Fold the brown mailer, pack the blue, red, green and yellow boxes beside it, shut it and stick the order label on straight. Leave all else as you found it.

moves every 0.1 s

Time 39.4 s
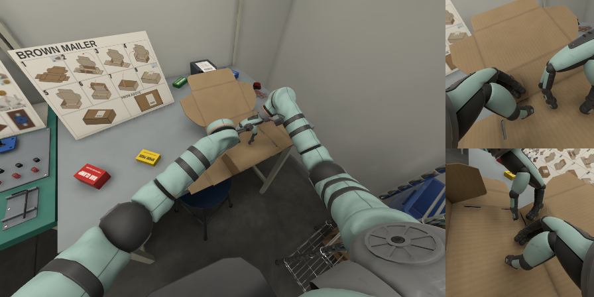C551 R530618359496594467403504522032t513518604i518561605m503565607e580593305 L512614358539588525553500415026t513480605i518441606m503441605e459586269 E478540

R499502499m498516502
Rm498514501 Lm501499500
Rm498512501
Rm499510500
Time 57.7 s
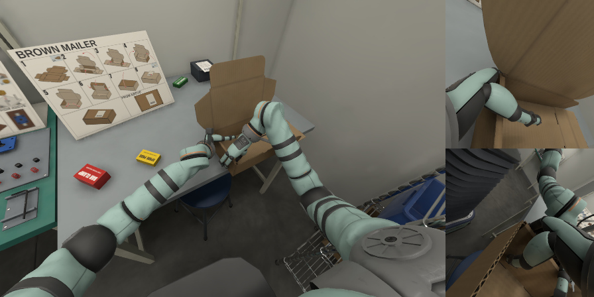C551 R516614329490599506418495444029t513520604i518560605m504562605e576607292 L511609357586519548551459425067t515498606i517421607m504416606e440599261 E478540

R497502498500499499500t500505500i500497500m500497500
R498501497t500505499
R498501498 L499499500498500497500
L498497502494499494500e497493506
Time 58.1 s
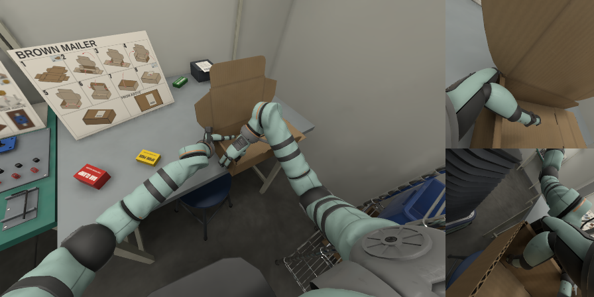C551 R515615328491599506418496443026t512520604i518557605m504559605e575607293 L511609357586518547550455426066t514498606i517421607m504416606e439599261 E478540

R497500498 L498495503492499493500
R497500498t501505499i500499499 L497493503492500494500t499499500i500501500m500501500
R497500498t501506499i500498499m500499499 L498494501495500496500t500499500
R497500498t501507499i500497499 Lt500497500i500502500m500502500
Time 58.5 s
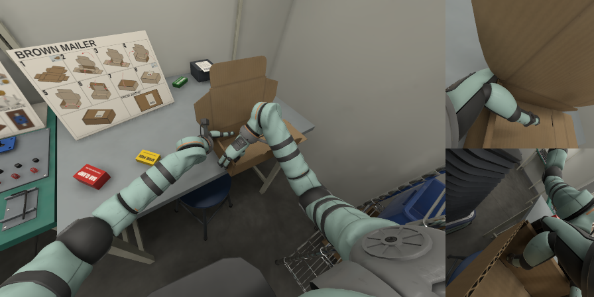C551 R514615328491599506418496443024t513521604i518557605m504559604e575608292 L511607358587516546547444431064t513497606i517422607m504416606e438595264 E478540

Rt500508499m500498500 Lt500496500i500503500
R498501499t500509498i500496499 Lt500503499i500498499m500503500
Rt500510498 Lt500503499i500499499m500504500
Rt500511498i500495499 L499499499m500504500
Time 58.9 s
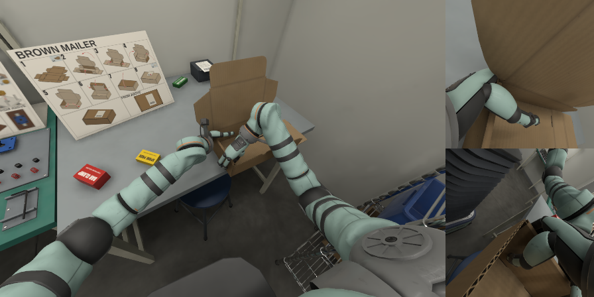C551 R514615328491599506418496443023t513522604i518557604m504557605e575608293 L510607358587516546547444431063t513497605i517423606m504420606e438596264 E478540

Rt501512497i500494499m500499499 Lt500500499i500499500m499500500
Rt501513497m500498499 Lt500483499i500510500m500505499
Rt501514496i499493498 Lt500501500i500501500m500502500
Rt501515496i499492498
R499498499500500500500i499491497m500498499
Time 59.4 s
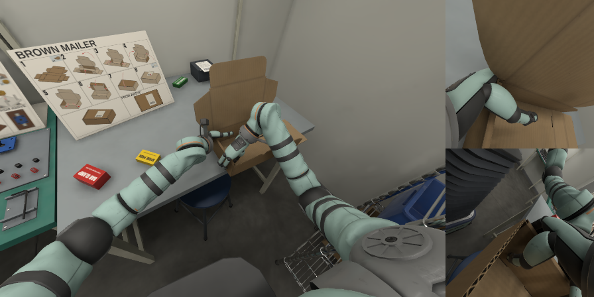C551 R514615328491599506418496443022t513523603i518557605m504557604e575608293 L510607358587516546547444431054t513492605i517426606m504424605e438596264 E478540

Rt501516495
R499499499t501519495i500487497m500495499
Rt501519494i500486496m500494499
Rt501519493i500485495m500493498
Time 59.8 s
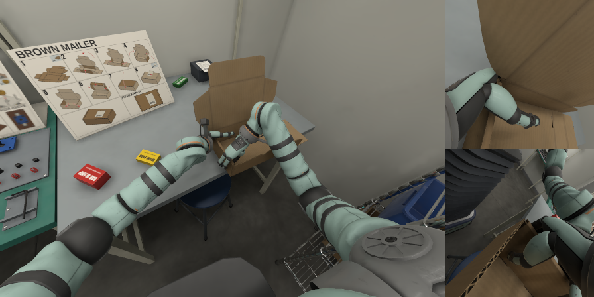C551 R514615328491599506418496443020t513525604i517557605m504556604e575607293 L510607358587516546547444431062t513498605i517424606m504423606e438596264 E478540

Rt501520493i500484495
R499499498t501521492 L500498498
R498498498500499501500t501522491i499483494m500493497 L501497497
R497498498t502524491
R498498498500499501500
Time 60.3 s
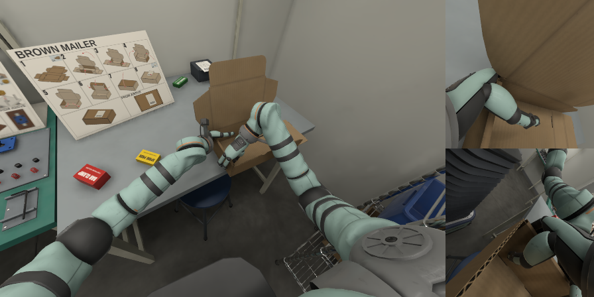C551 R514615328490599506418495443019t513525603i517556605m504556604e575608292 L511607358587516546547444431062t513498605i517424606m504423606e438596263 E478540

Rt501525490i499482493m500492497
Lm500500499
Rt502527489i500480493
R499497499
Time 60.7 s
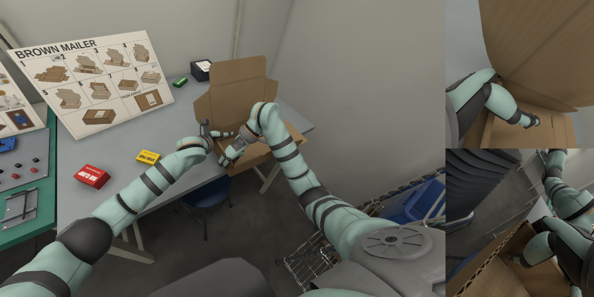C551 R514615328490599506419495442018t513525604i516556605m503555604e575608292 L511607358587516546546445431062t513498605i517424606m504423605e438596264 E478540

R499496499t502528487i500479492m501491496 Lm499501500
R499496499
Rt502531485i500476490m500488496
R499498499
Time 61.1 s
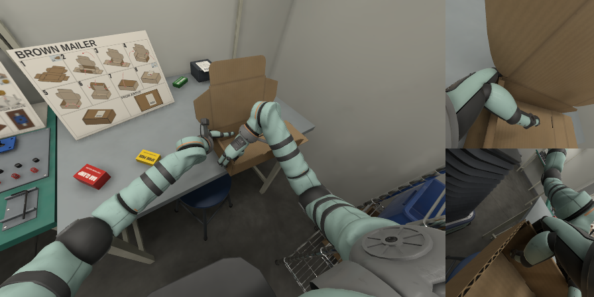C551 R513614328490599505419495442005t512533601i514551604m503551603e575607293 L511607358587516546546445431062t513498605i517424606m503424605e438596264 E478540

Ri502477490m500489496
hold
Rt503524488i503479491m501491497
Lm500500501
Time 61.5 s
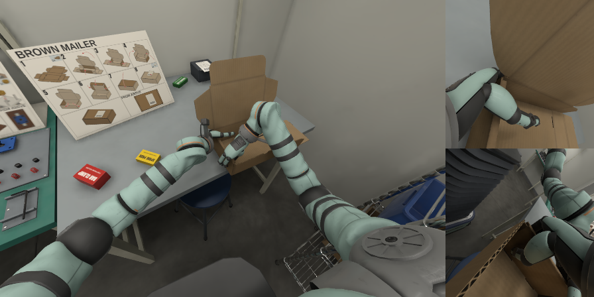C551 R513614328489599505419495442003t512533602i515549604m503549603e575607293 L511607358587516546547445431062t513498605i517424606m503423605e438596264 E478540

Lm501500501
hold
Rt502526486
hold
R499498499
hold
Lm500500499
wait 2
L500501498506500503500m499500500
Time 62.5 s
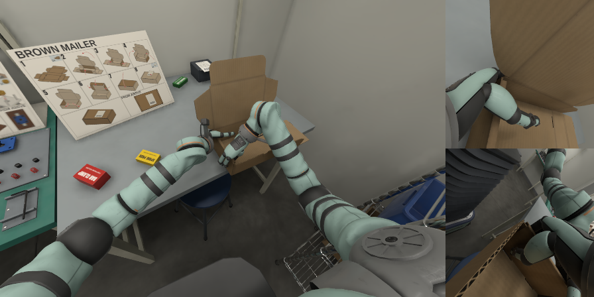C551 R513614328489599505419495442003t513533602i516549604m504548604e575607293 L511607358587516546547444431062t513498605i517424606m504423605e438596263 E478540

L501503497511500507500
L501505496512501508500
L502505496511501508500
L501507496511500508500t498500500
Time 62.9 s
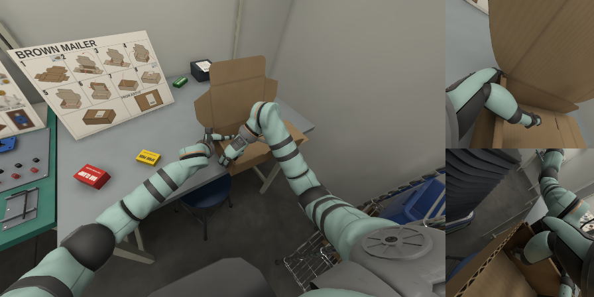C551 R513615328490599505419495442003t513533602i516549604m504549604e575608293 L511608357586517548550460423063t515499605i517423606m503423605e439599261 E478540

R499496499 L501508496511500507500i500500499
Rt501528485i500478489m500489495 L501508497508499504500t493499499
Lt492499499
Li501500500
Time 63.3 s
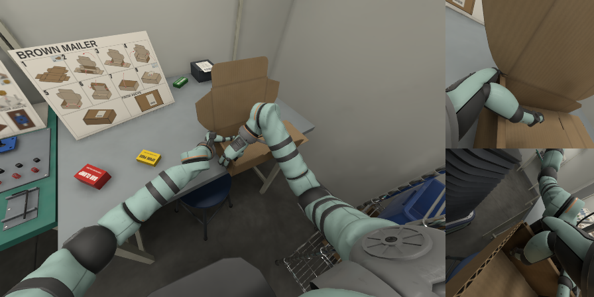C551 R513615328490599506419495442003t513532603i518548604m503547604e575608293 L512609357585522548553472420062t521498604i517423605m503423605e440599261 E478540

Rt501530484i498480490m501492496 Lt490500500
L500507497505498499500t488500500
Lt487499500
L500504499501498495500t486500499i500499500m500499500e503504497
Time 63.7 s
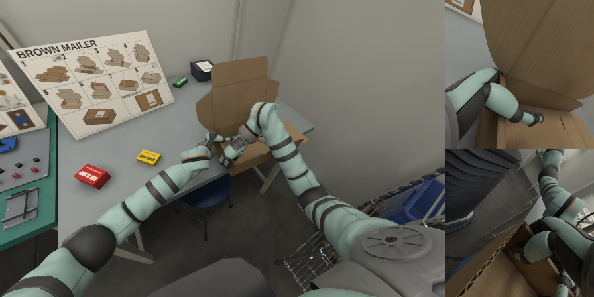C551 R513615328490599506419495442003t514531603i519548605m503547604e575608293 L512609357585523547552472420062t520498605i518423605m503423605e440599261 E478540

L500500501496499491500t485500499i499500500m501500500
Rt500531483m501491495 L500497503492500489500t484501499i499498501m500499500
L499494504490500488500t488499499i499500501m500501500
L495491501490501489500t493500499i500499500m500498500
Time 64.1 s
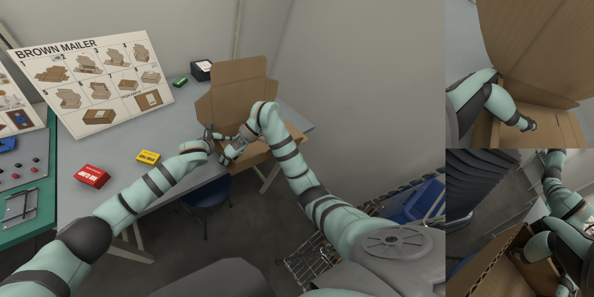C551 R513614328489599506418494442003t514532603i519548605m504547604e575607293 L512608358588519544547453425065t504500604i517421606m503423605e438595264 E478540

L489490497491502491500t499500500
L477490490494501494500t508501501e473495498
L463491482t510501501e461502489
L456491477t508500501e456504482
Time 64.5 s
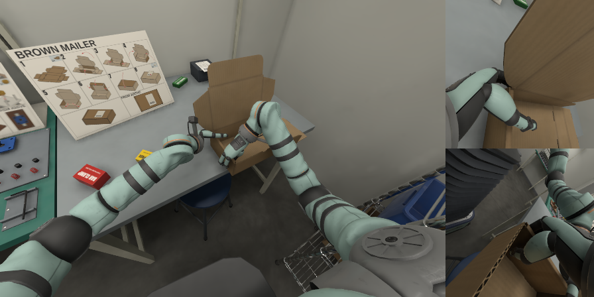C551 R513614327489599505419494442003t514532603i519548604m504547604e575607293 L502604354590515541542442430066t508500604i518421605m503421605e426594262 E478540

L454491475t504500500e456502479
L459491475501503502500t502500500e458497479
L466491476502505504500e461491483
L475492480503508507500e467484489
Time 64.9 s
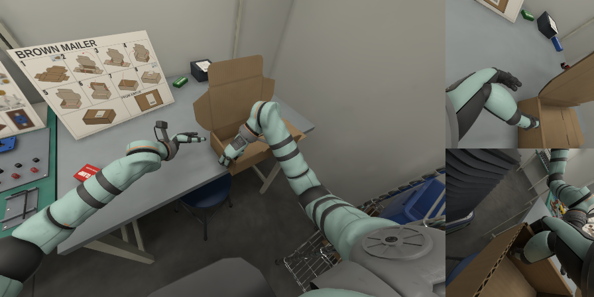C551 R513614328489599505419495442003t513532603i519548604m504547604e575607293 L485601344591517539541445428066t512500604i518421605m503421605e408593254 E478540

L487494486505511510500e476479498
L495495491505512512500
L498495493505512512500
L499494494505512512500t500501500
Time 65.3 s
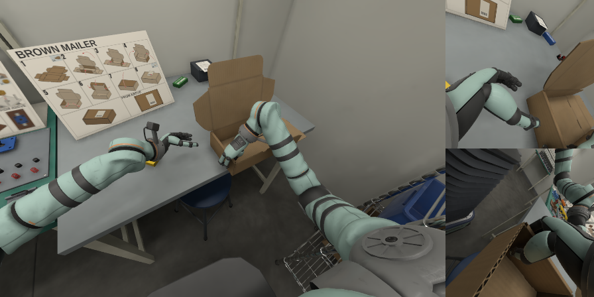C551 R513614328489599505419495442003t513532603i519548604m504547604e575607293 L481600339592530525537457417066t512500604i518421605m503421605e400584254 E478540

L499495494505512513500
L499495494505512512500
L499495494505512512500t500499500
L499495494505512512500t501500500i500499500m500499500
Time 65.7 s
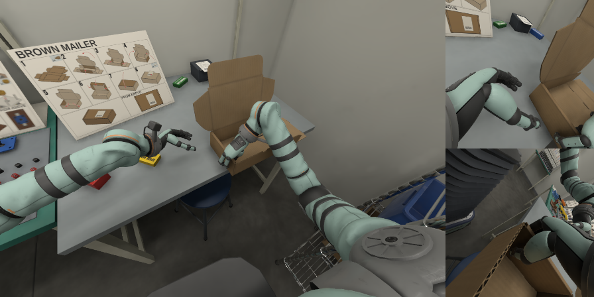C551 R513614328490599505419495442003t513532603i519548604m504547604e575607293 L481599336588546512528470409067t512501604i518421605m503421605e396575256 E478540

L500495493505512512500
L500495493505512512500t500501500
L501495494505512512500t499500500i500501500m500501500
L501495494505512512500t500501500i500499500m500499500
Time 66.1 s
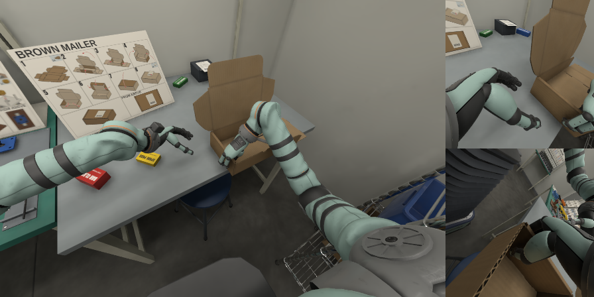C551 R513614328490599506419495442003t513532603i519548604m504547604e575607293 L480598334581559502517481403068t513501604i518420605m503420605e395567259 E478540

L500495494505512512500i500499500
L500496493505512512500m500499500
L500495493505512512500
L501495493505512513500
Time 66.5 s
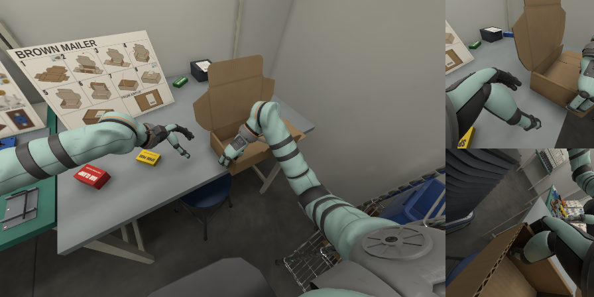C551 R513614328490599505419495442003t513532603i519548604m504547604e575607293 L480597331566575493499491400069t513502604i518420605m503420605e395561261 E478540

L501495493505512512500
L501495493505511512500
L501495493505511512500
L501495492506512512500
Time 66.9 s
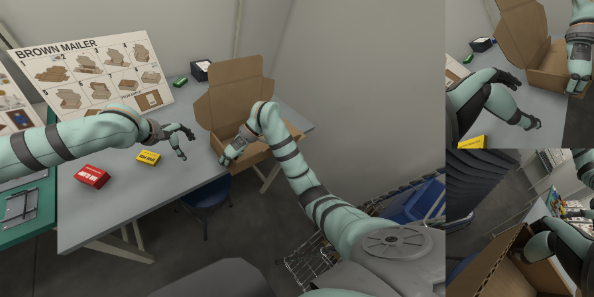C551 R513614328490599505419495442003t513532603i519548604m504547604e575607293 L480596328549587489483497402069t513502604i518420605m503420605e396555263 E478540

L500496492505512512500
R494498495 L490496488503508509500
R484498489 L476498481502504504500
R475498483e482506498 L465498476
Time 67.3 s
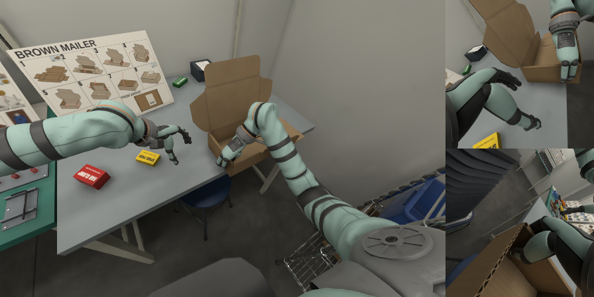C551 R511614326489599505419494442003t513532603i519547604m504547604e573608292 L476595324536593489471500404069t513502604i518420605m503420605e392551260 E478540

R471498481e478507497 L462499474
R471498480500499500500e478507497 L463499475499499499500
R471499480e477506497 L464499476
R471498481e477506497 L464499476
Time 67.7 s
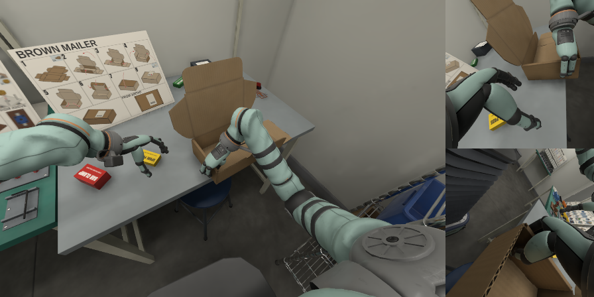C551 R499614319490599505419495442003t513532603i519547604m504548604e564611291 L461595314536593490471500404069t513502604i518420605m503420605e381550245 E478540

R471498481e476505496 L465498476
R471499481e476505495 L470498480
R472498481e475504494 L477499485
R474498482e477503494 L487499490
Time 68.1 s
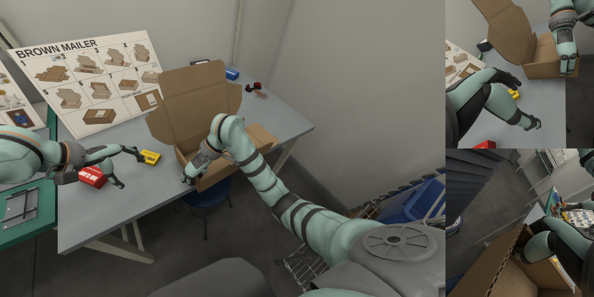C551 R484614309490599505419495442003t512532603i519547604m504548604e554613289 L446595304536592489471500404069t513502604i518420605m503420605e374547231 E478540

R478498485500499501500t501530484i497482491e483500497
R486498490t500515494i498491496m500495498e491499499 L500499499
R495499495t500499500i501500500m500499500 L501499500500499501500
Ri501501500m500501500
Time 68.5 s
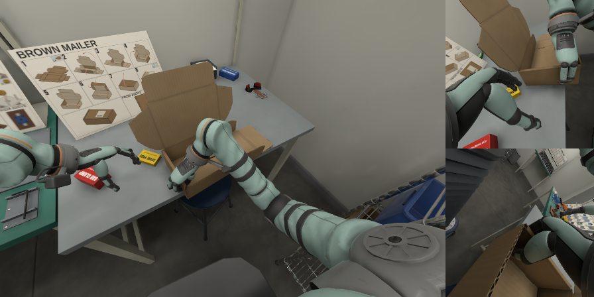C551 R478614305490599505419495441005t512531604i518547604m504548604e550613288 L444595303536592489471500404069t513502604i518420605m503420605e374547230 E478540

Rt500499500i501502500m500502500 L501498499500500500500
R501498500500500500500t500499500i500502500m500503500
Rt500498500i500503500m500503500
Rt500492499i499508500m500507500
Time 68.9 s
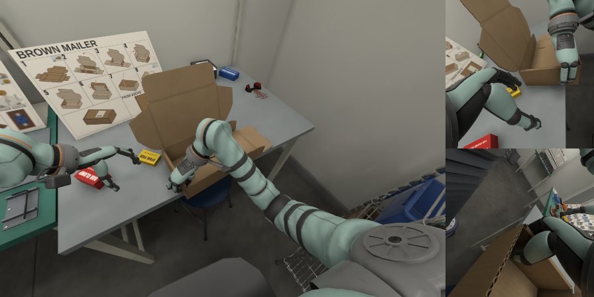C551 R477614305490599505419495441010t513528604i520550605m504551604e550613288 L444595303536593489472500404069t513502604i518420605m503420605e374547230 E478540

Rt500493500
Ri499505501m499505501
Ri499502501
hold
hold
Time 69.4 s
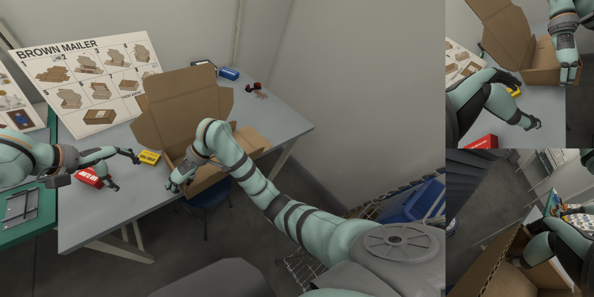C551 R477614305490599505419495441025t512521604i518558606m503558605e550613288 L444595303536593489472500404069t513502604i518420605m503420605e374547230 E478540

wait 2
R502499499
L502498498
R502499500 L503498498
L502498499
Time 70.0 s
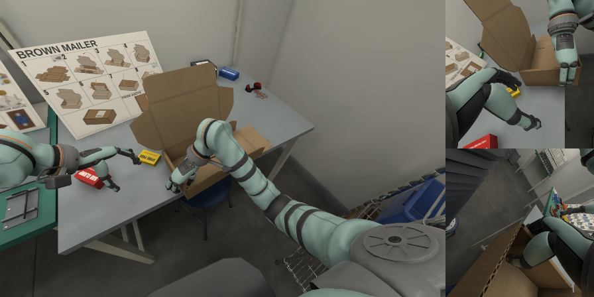C551 R478614305489599505419495441025t512520604i518558606m503558605e550613288 L444595303536593489472500404069t513502604i518420605m503420605e374547230 E478540

hold
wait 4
R501496499i500501500m500501500
R501485499
R501472499t500499500i500502500m500502500
